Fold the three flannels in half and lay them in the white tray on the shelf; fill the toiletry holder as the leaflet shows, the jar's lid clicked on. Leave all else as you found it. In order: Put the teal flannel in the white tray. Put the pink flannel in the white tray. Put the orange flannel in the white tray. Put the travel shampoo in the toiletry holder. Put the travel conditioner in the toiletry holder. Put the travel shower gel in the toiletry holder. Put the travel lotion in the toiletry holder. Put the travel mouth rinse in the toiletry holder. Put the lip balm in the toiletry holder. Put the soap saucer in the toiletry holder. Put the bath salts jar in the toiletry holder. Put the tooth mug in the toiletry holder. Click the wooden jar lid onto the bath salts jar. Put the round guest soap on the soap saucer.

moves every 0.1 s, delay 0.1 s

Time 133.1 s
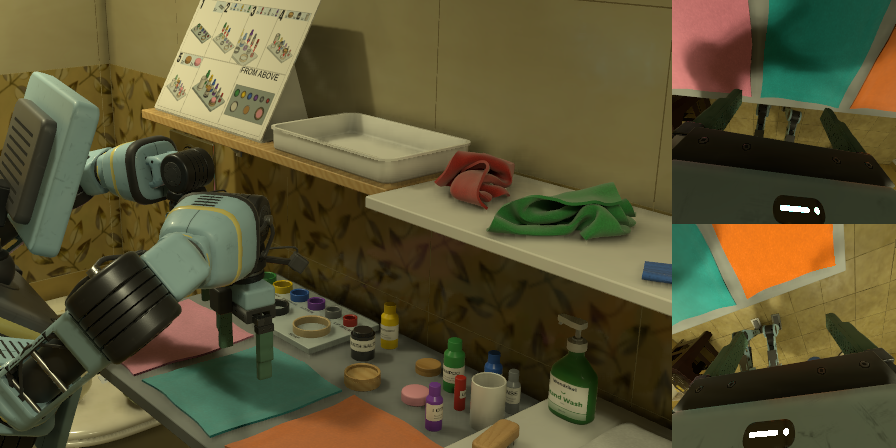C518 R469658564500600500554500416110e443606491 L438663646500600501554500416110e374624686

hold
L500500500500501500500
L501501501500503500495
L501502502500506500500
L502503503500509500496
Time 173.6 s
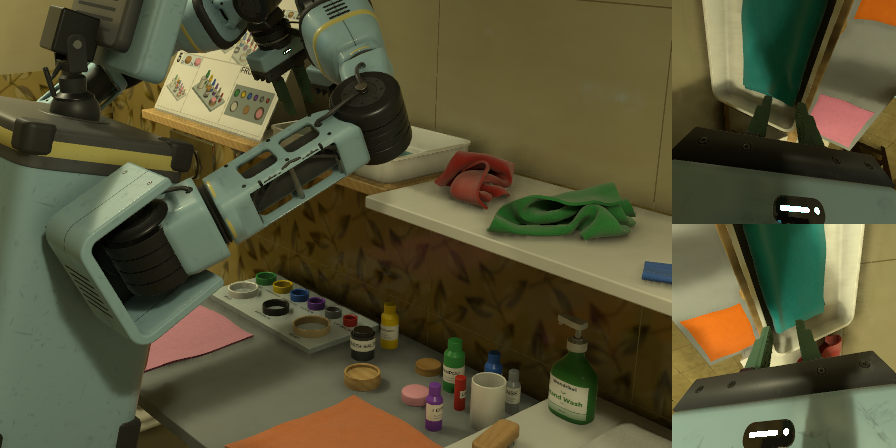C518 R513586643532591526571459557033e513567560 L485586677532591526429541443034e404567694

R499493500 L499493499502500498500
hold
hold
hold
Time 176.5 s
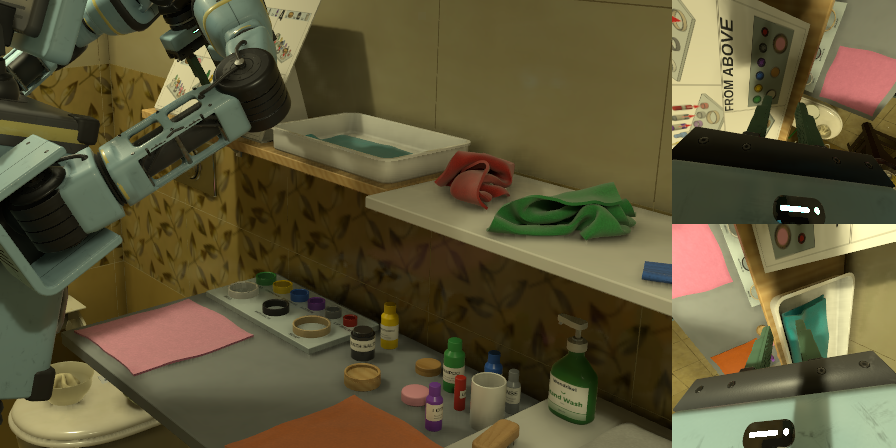C518 R470582682535589528569455556033e471565599 L443582716536589528430546444034e362565734

hold
hold
R495503500499500501503 L495503500
R490507498499500501508 L490507498499500501507
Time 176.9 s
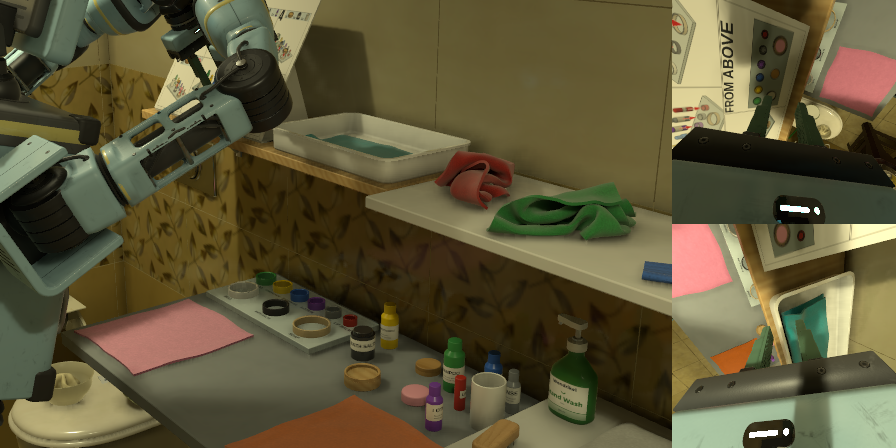C518 R471582681535589528569455556033e471565599 L443582716536589528430545444034e362565733

R483512497498500502500e498494497 L482512496498500503500
R476516496497500503507e497493497 L475516496497499504514
R469521495496499504500e499500502 L468521495496499504500e476501513
R465525494496499505505 L465524494495500505505e471499513
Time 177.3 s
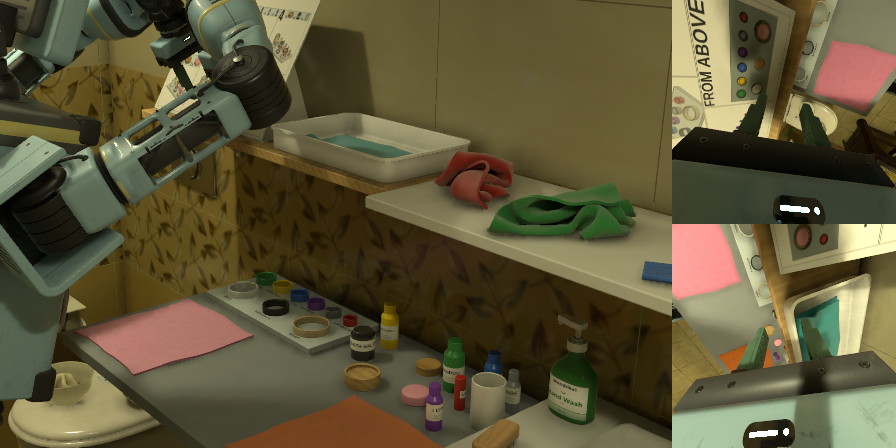C518 R464587680533591526571459557048e471564598 L436587714532591526429542443048e358567737

R466528495496500506500 L465527494495500506500e478509514
R469528496496500506500 L468529495496499505500e482515514
R474533497495499505500 L474534498496499505500e484517513
R479535499496499505500 L478534500496500505500e486517511
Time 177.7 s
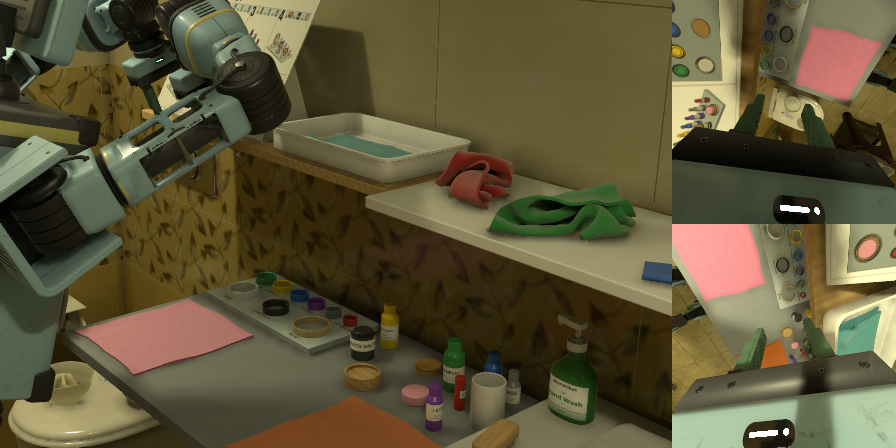C518 R449599678525595520573468560053e471567602 L421599712526594520427533440053e347571744

R483541502496500505500 L482540502495500506500e488520511
R486542503496500505503 L487543503495500506503
R488542503496500505500 L488542503496500505500
R488542503496500505500 L488541503496500504500
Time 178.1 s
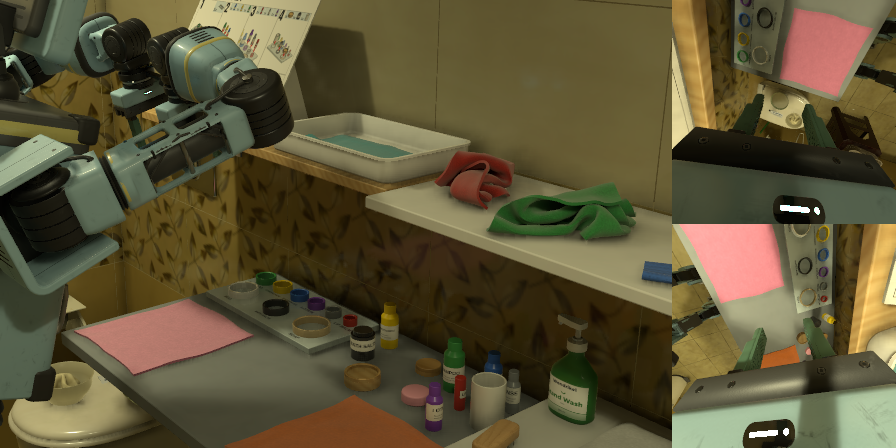C518 R441616679518597514575477562056e472575607 L413616713518597514425523438056e342579749

R487542503496500505500 L487543503496500505500
R487542503496500505500e500521511 L487543503496500505500
R488542504497500505500e499520511 L488542503496500505500
R488542503497500505500 L488542504497500505500
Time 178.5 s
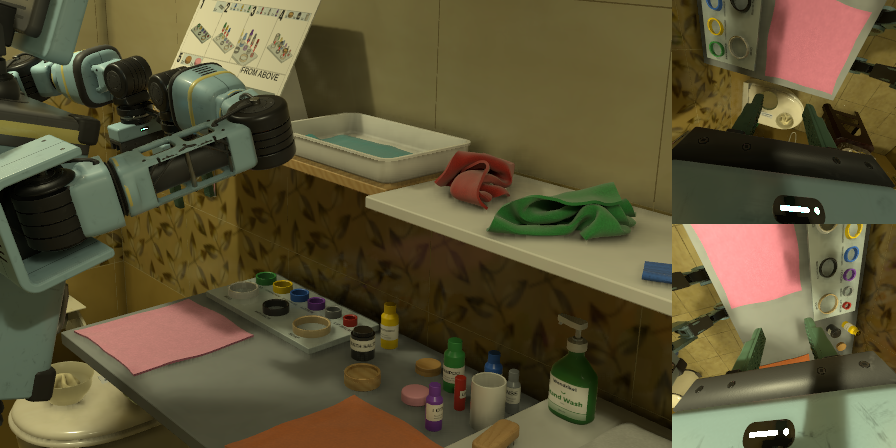C518 R435635680511599508576486563056e473585612 L407635714511599508424514437056e338589752

R489543502497500504500 L489543502497500504500e493518503
R492542501497500503500 L491542501497500503500
R494542500498500503500 L494542500498500502500
R495544498 L495544499499500502500
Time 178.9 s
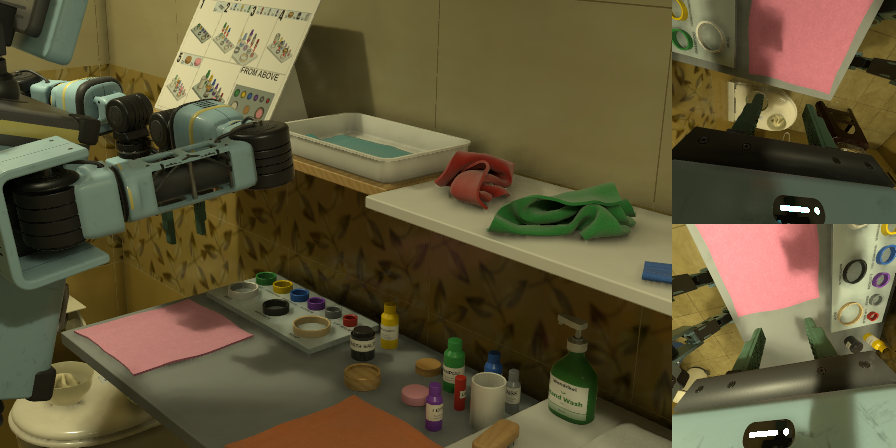C518 R431654681505600503577494564056e472595616 L403654715505600504423506436056e335598754

R496544498499500502500 L496543498499500501500
R497543498e498523502 L497543498499500501500
R497543498499500501500e498522502 L497544498499500501500
R497542498499500501500e497523502 L497543497499500501500e504518498
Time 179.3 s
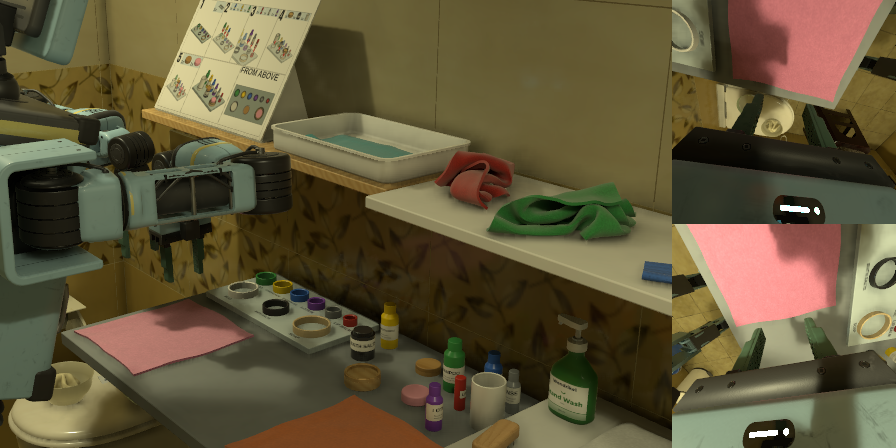C518 R429674681502600501577497564056e472607618 L401674715502600502423503436056e335608754

R497539497e497522501 L498538497499500501500
R498531498500500501500e497517500 L499531498
R499523499 L498523499
R499514500 L498514499
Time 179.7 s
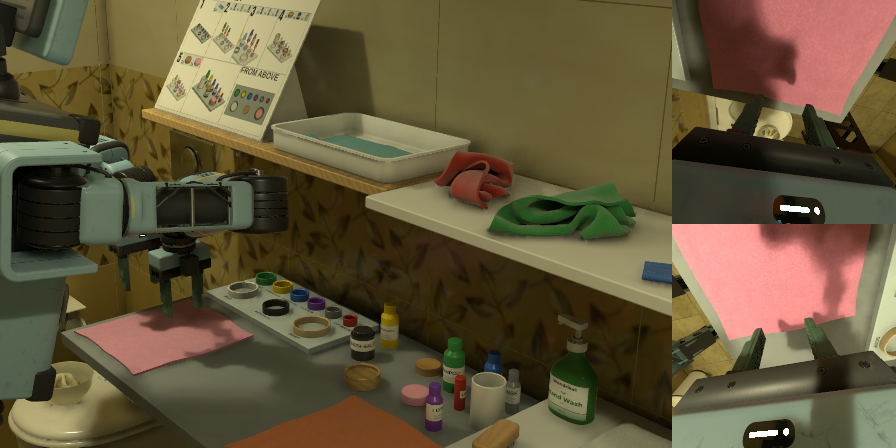C518 R428691680501600500577499564056e470616618 L400691713500600500423501436056e337616752

R499507499 L500507500500500500500
R500502499
L500500500
hold
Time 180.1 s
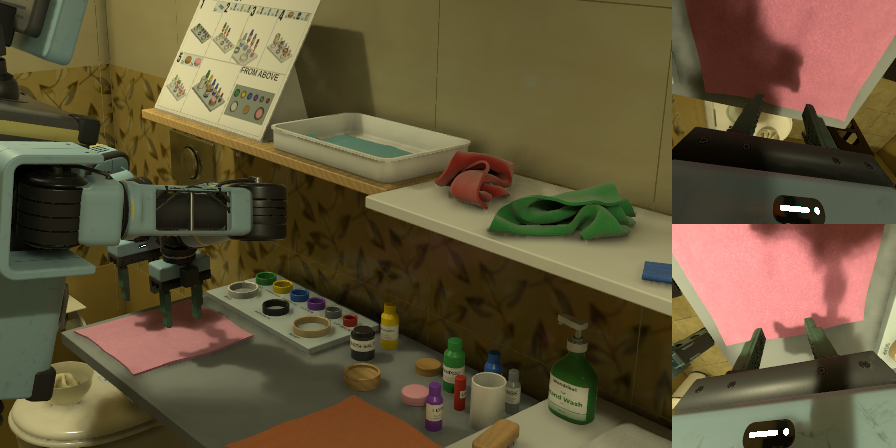C518 R428695679500600500577500564056e470619618 L400695713500600500423500436056e337618752

R500501500
R500503500 L500503500
R500506500 L500507500
R500512500 L500512500
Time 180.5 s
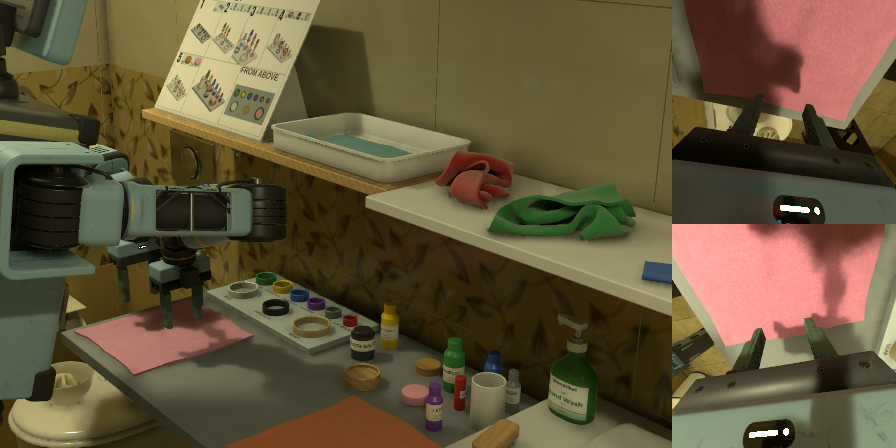C518 R428696679500600500577499564056e470619618 L400696713500600500423500436056e337618752

R500516500 L501516500
R501518500 L501518500
R501518501 L500518500
R500516500 L500516500
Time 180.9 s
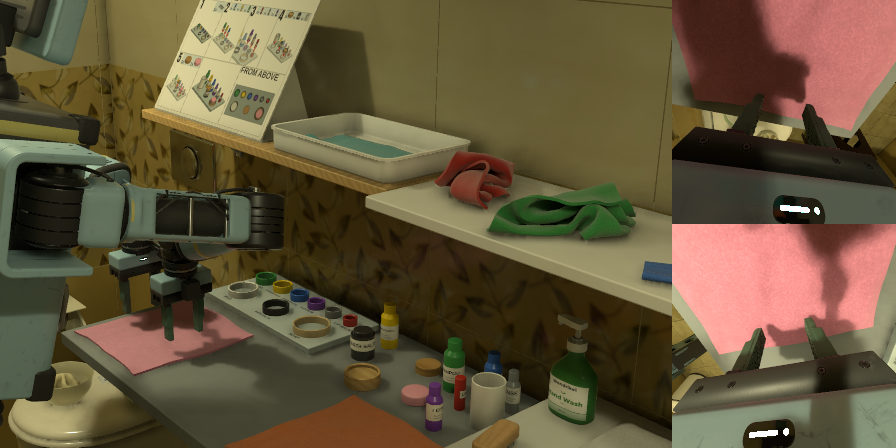C518 R428703679500600500577500564056e469623618 L400703713500600500423500436056e338622751

R501513500 L500513500
R500509500 L501509500
R500506500 L500506500
R500504500 L500504500
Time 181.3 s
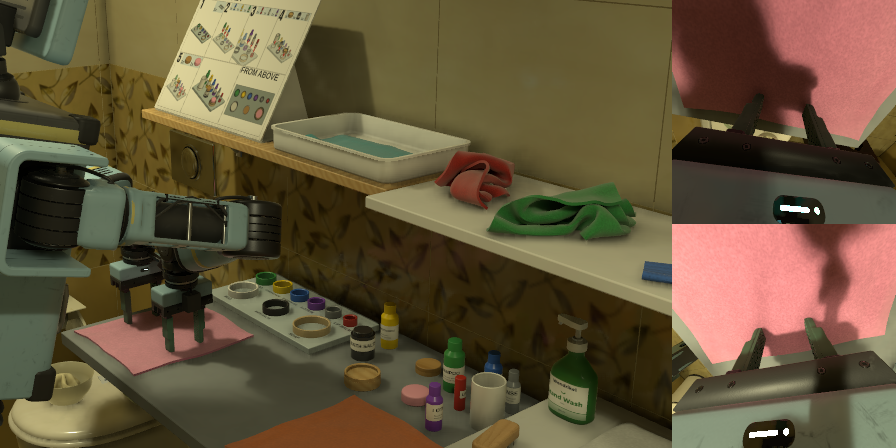C518 R428708679500600500577500564056e468627618 L400708713500600500423500436056e339625750

R500503500 L500503500500500500497
R500502500500500500497
R500501500500500500509
hold
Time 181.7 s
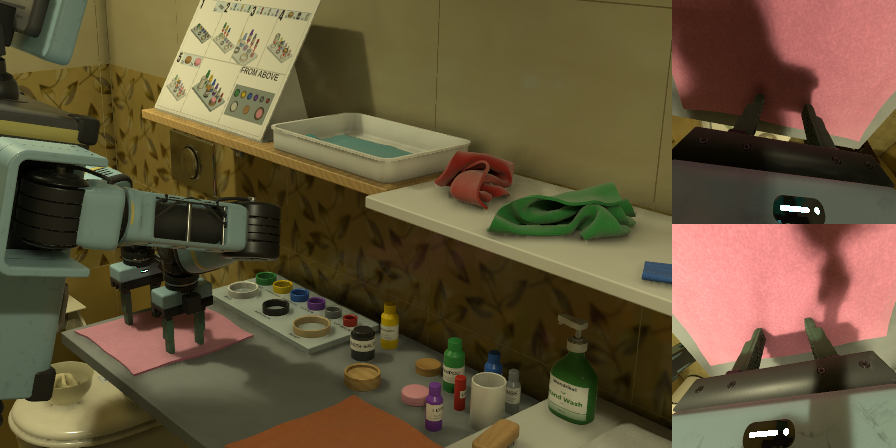C518 R428709679500600500577500564054e467627618 L400708713500600500423501436053e339625750

hold
hold
R500501500
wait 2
R500501500500500500494 L500502500500500500495
hold
R500501500500500500494
hold
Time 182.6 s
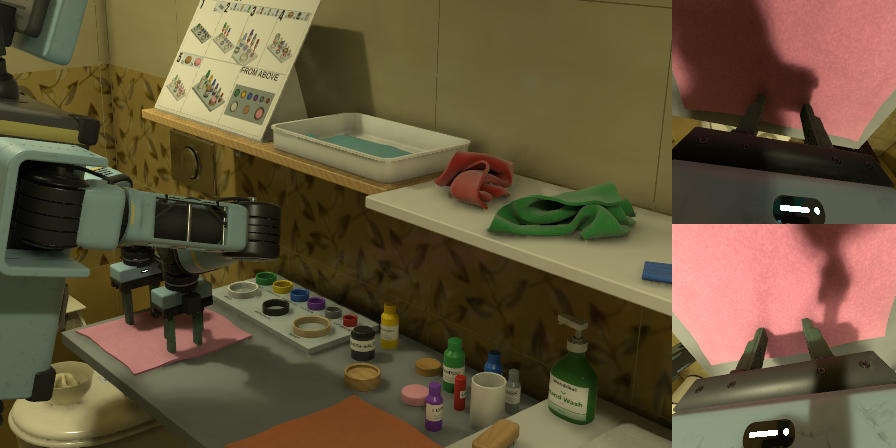C518 R428709679500600500577500564049e467627618 L400708713500600500423500436049e339625750

R500501500500500500492 L500502500499500500492
hold
hold
hold
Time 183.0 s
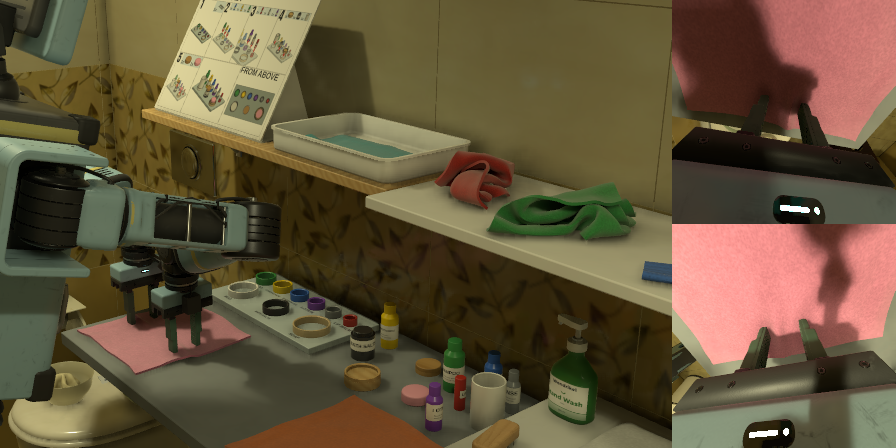C518 R428709679500600500577500564041e467627618 L400708713500600500423500436042e339625750

R500501500500500500493 L499502500500500500493
hold
hold
hold
R501501500500500500493 L499502500500500500492
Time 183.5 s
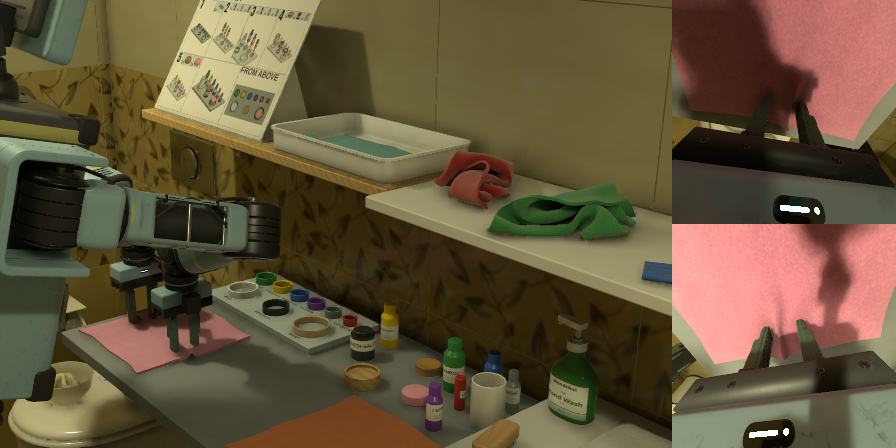C518 R428709679500600500577500564035e467627618 L400708713501600500423500436036e338625750

hold
hold
hold
R500501500499500500493 L500502500500500501493
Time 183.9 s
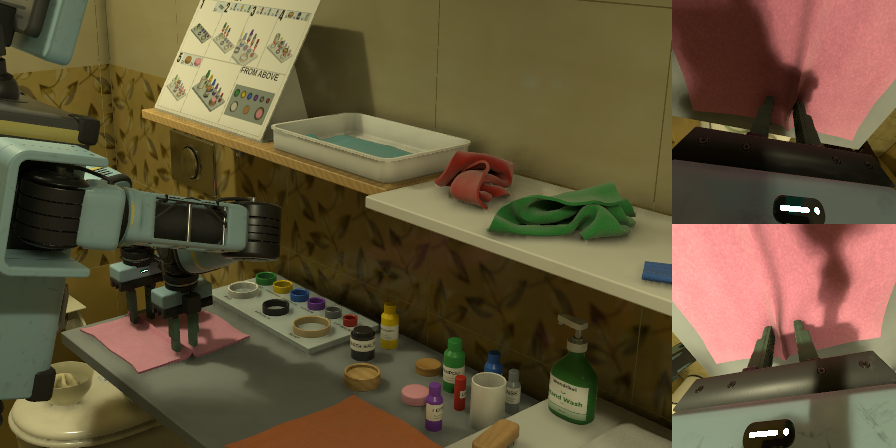C518 R428709679500600500577500564028e467627618 L400708713501600500423501436029e338625750

hold
R500501500500500500500
hold
R500501500500500500493 L500502500500500500492
hold
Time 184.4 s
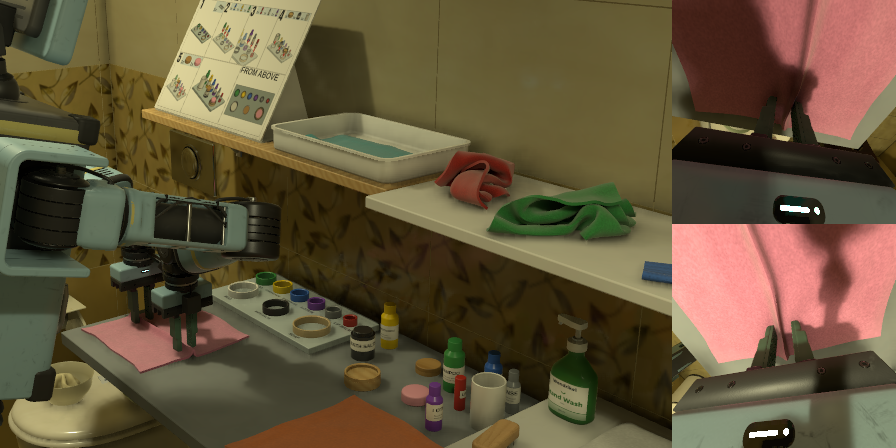C518 R428709679500600500577500564022e467627619 L400708713500600500423500436022e339625750

hold
hold
R501501500500500500494 L500502501500500500492
hold
R501501501
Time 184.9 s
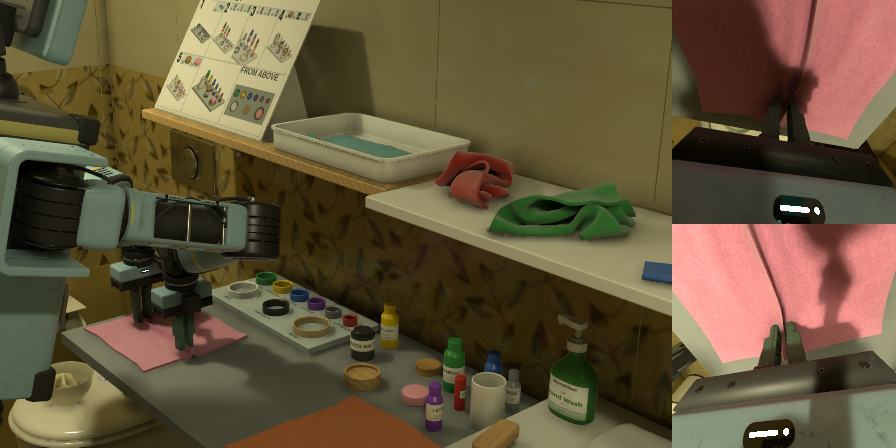C518 R428709679500600500577500564009e467627619 L400708713500600500423500436010e339625750

hold
R501501501500500500495 L500502500500500500495
R501501500500500500495 L500502500500500500495
hold
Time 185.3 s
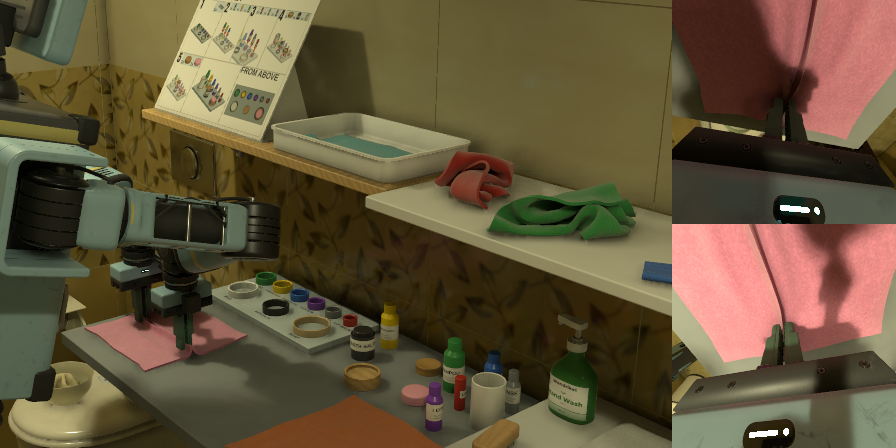C518 R428708679500600500577500564005e467627619 L400708713500600500423500436006e339625750

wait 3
R501500501 L499501500
R501497500 L499498500
R501493500 L500494500
R501490500e503491501 L500489500
R501486500 L500486501e499490503
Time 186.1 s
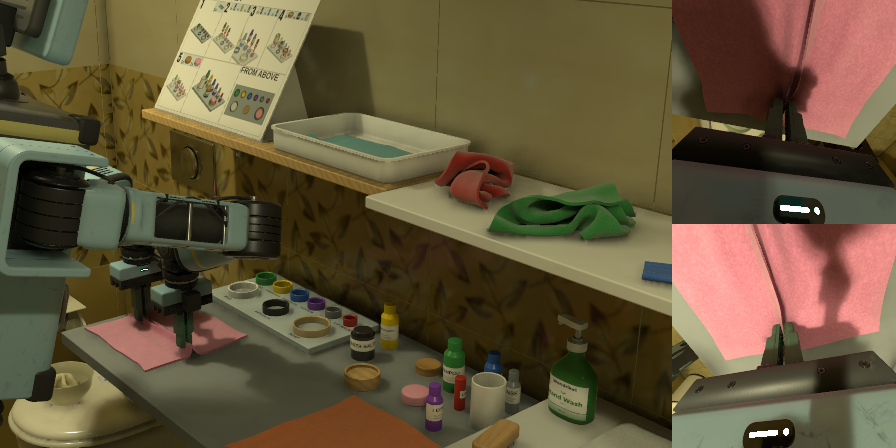C518 R428707679500600500577500564005e468626618 L400707713500600500423500436006e338625750

R500483500 L500483501e499488503
R500480500 L500480500
R500479499 L500478500
R501475500 L500475500
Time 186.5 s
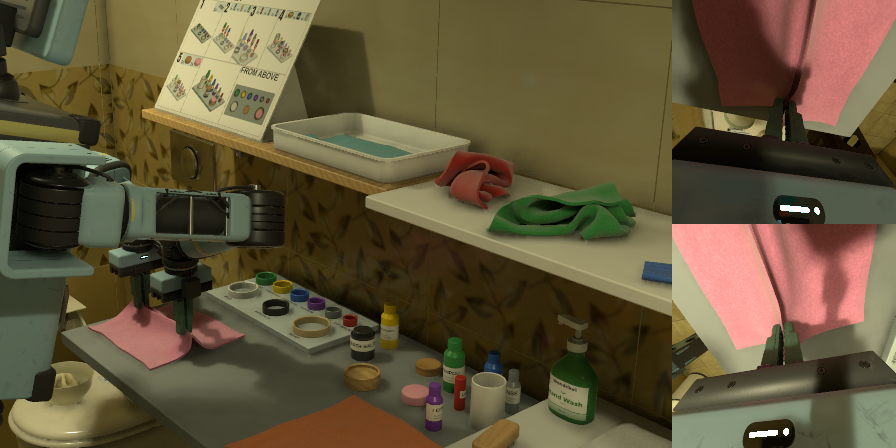C518 R428699679500600500577500564005e469621618 L400699713500600500423500436006e338620752

R500472500 L500472500
R500471500 L499471500
R500470500 L500470500
R500470500 L501470500
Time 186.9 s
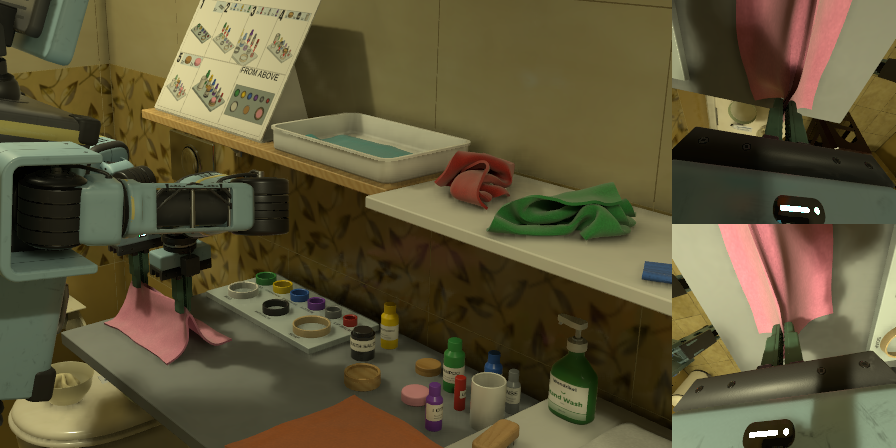C518 R428687679500600500577500564005e471615618 L400687713500600500423500436006e336615753

R501470499e503480499 L501470500500500500500e499482502
R503468499501500499500 L503467500501500499500
R505465498502500498500 L504465499502500498500
R507462497502500497500 L507463498502501497500
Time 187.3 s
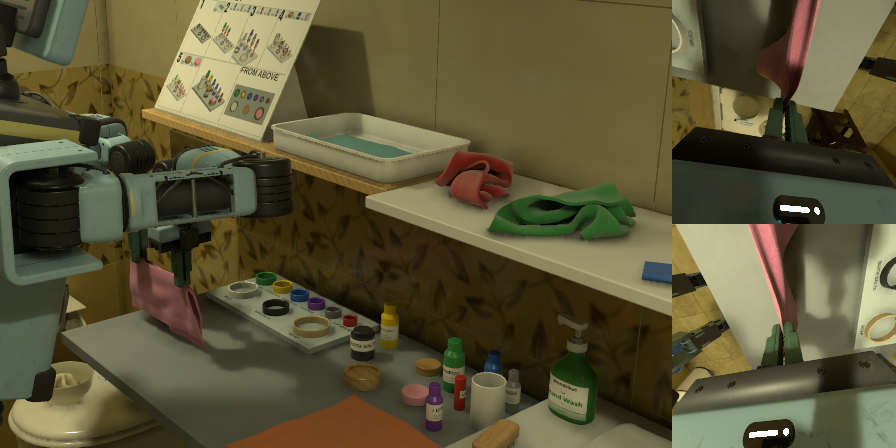C518 R429673679501600501577499564005e473607617 L401673713501600501423501436006e336607754

R510461497502501496500 L510461497503501497500
R511460497503501495500 L511459497504500497500
R511459496503500495500e503473489 L512459497504500496500e508477497
R512459496503500495500e502472488 L512459496504501495500e507476496
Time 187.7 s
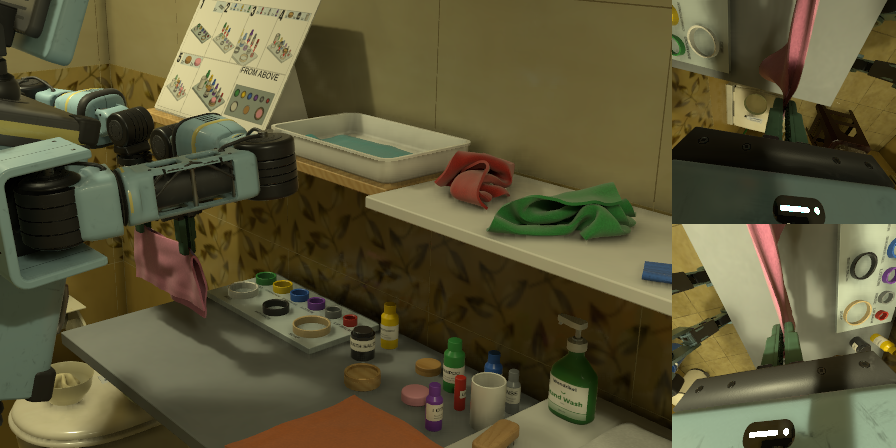C518 R432656678506600505577492563005e475597613 L405656712506600505423508437006e338599753

R512459496504501496500e501474488 L512458497504501495500e508477496
R512459496504501495500 L512458497504500495500e508478495
R512458496504500494500 L513459496504500495500e509478494
R513457496505500493500 L514458497505500494500
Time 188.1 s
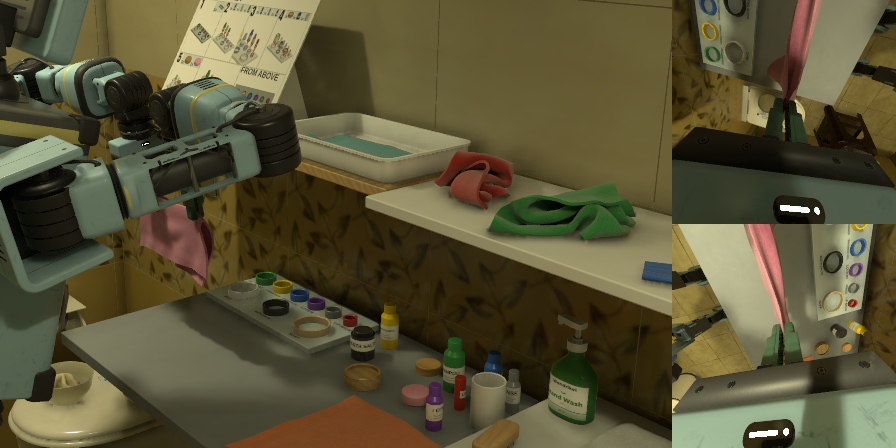C518 R438637676513598511577483562005e475585607 L410637710514598511423517438006e341589751

R515460496506500492500 L514459497506500493500
R515458497507500491500 L515458497507500491500
R516459496507501491500 L516459496508500491500
R516459496507500491500 L516459496508500491500
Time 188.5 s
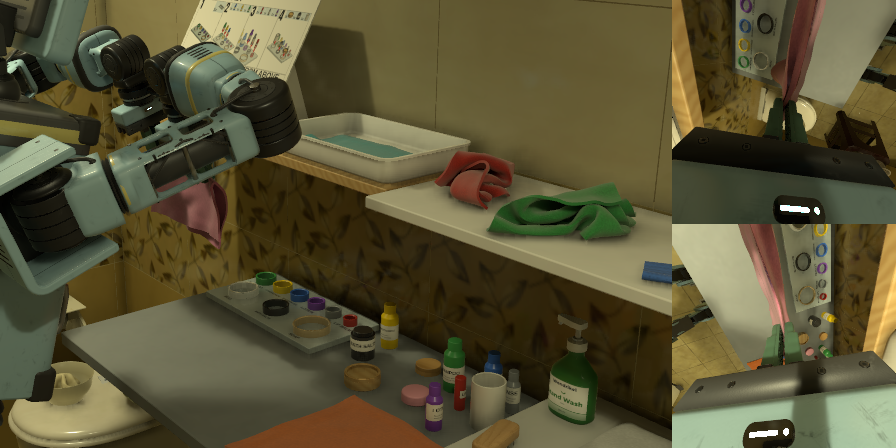C518 R444618674525595520574468560004e475575601 L416618709524595519426531440006e345579748

R516458496507500491500e496479483 L516458496508500490500e506475488
R516458496507500490500e495479483 L516458496508500490500e505476488
R516457496508500490500e495482483 L515458496508500491500e506478488
R515458497508500491500e495484485 L515459497507500491500e504479487
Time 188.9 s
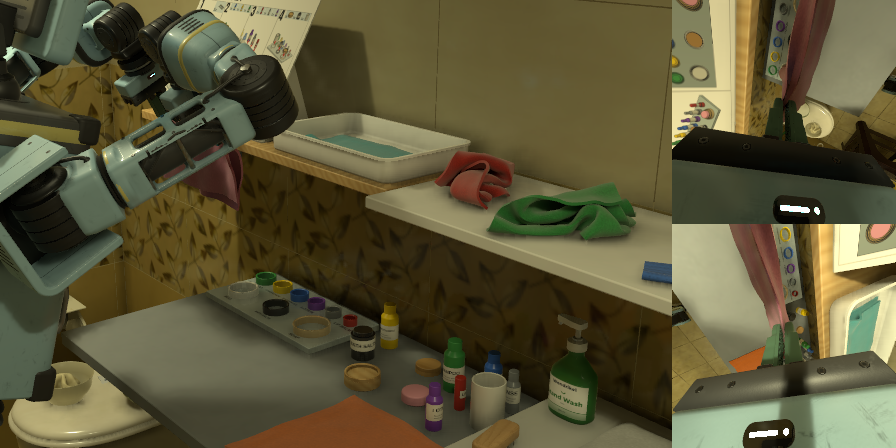C518 R451600672537588530568452555004e473566594 L423600707537588530432548445006e349569742

R515459499507500491500 L515459499507500491500
R513459501507500491500 L513458501508500491500
R511461503507501491500 L511460503507500491500
R510461505507501492500 L510461505506500492500
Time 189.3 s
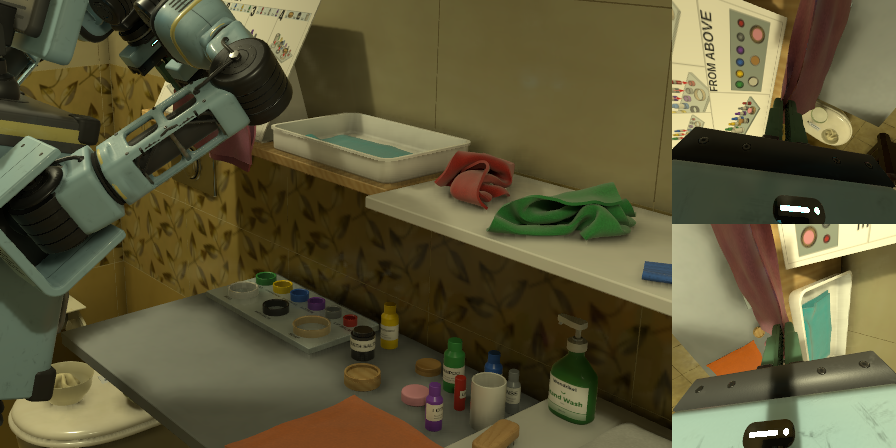C518 R457581672548578539561438549004e471560588 L429581706548578539439562451006e351560737

R509461507506500492500 L509462507506500492500
R508466507505500493500e491487498 L508466507506500493500
R507472506505500494500 L507472506505500494500
R505479504504500496500 L505480504504500496500e497492495
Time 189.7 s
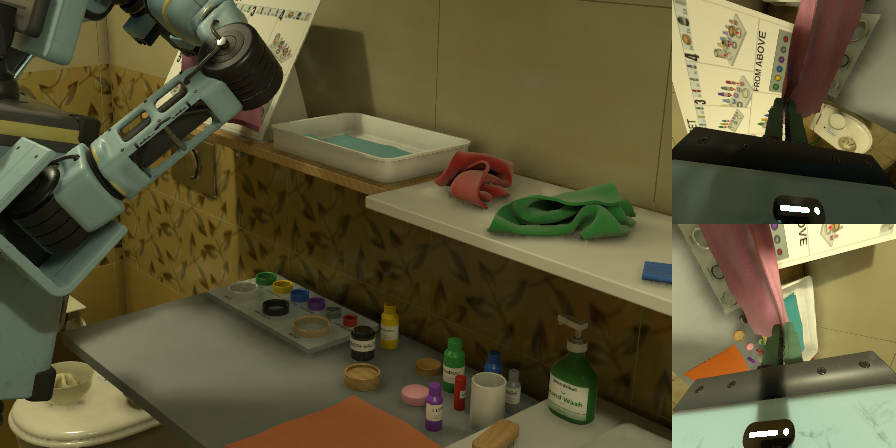C518 R461565674557569545554427543004e467554588 L433565708557569545447573457006e350555733

R503486502502500497500 L503487502503500497500
R501494501 L502494501
R501499501
L500500501
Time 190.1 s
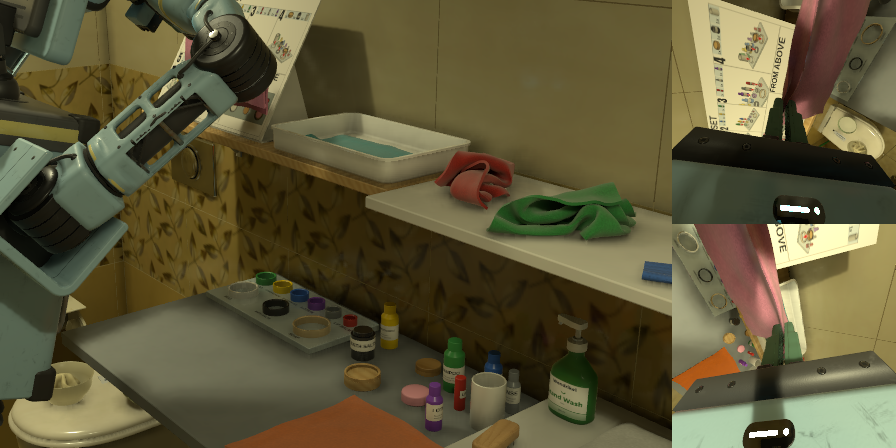C518 R462558675560564548550424541004e466552587 L435558710560564548450577460006e350553731

R500500500
hold
hold
hold
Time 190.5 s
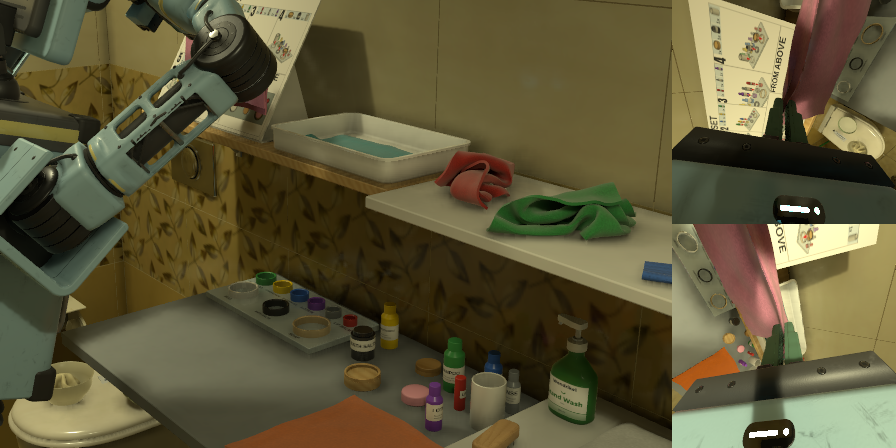C518 R463558675560564548550424541004e466552588 L435558710560564548450577460006e350553731

L500500500
hold
hold
hold
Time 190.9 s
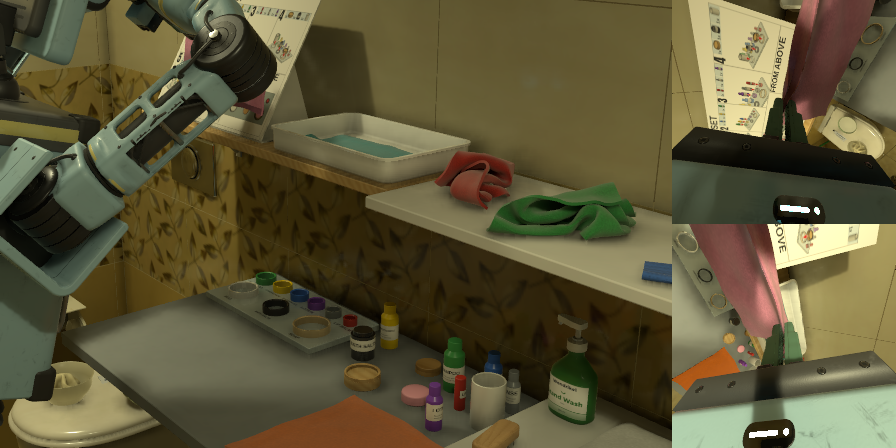C518 R463558675560565548550424541004e466552588 L435558710560564548450577460006e350553731

hold
hold
hold
hold
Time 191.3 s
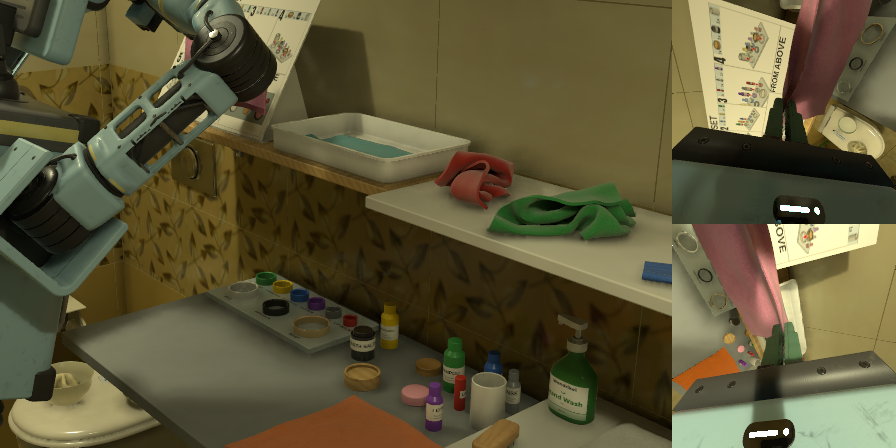C518 R463558675560565548550424541004e466552588 L435558710560564548450577460006e350553731

hold
hold
hold
hold
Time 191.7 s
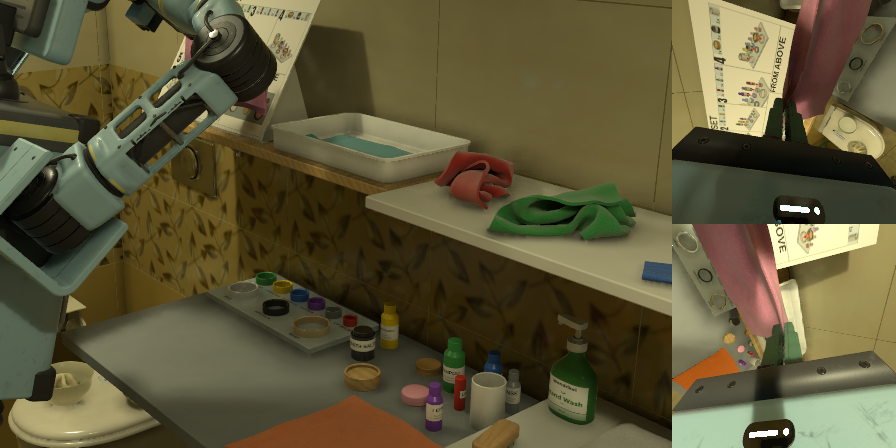C518 R463558675560565548550424541004e466552588 L435558710560564548450577460006e350553731

hold
hold
hold
hold
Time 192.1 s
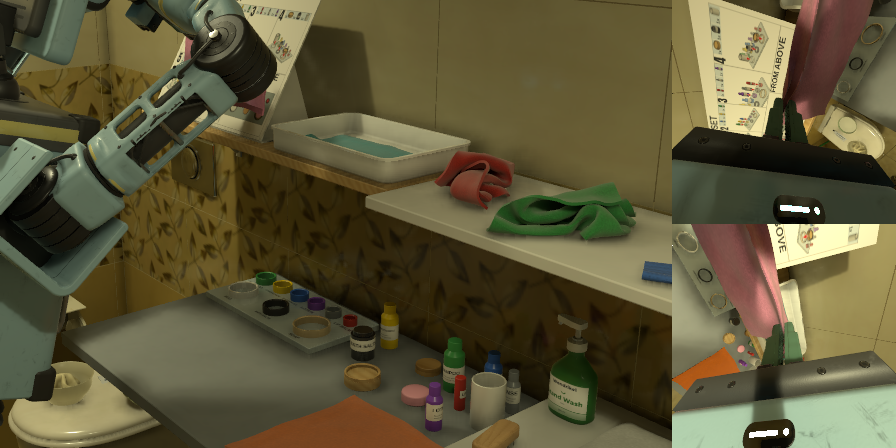C518 R463558675560565548550424541004e466552588 L435558710560564548450577460006e350553731

hold
hold
hold
hold
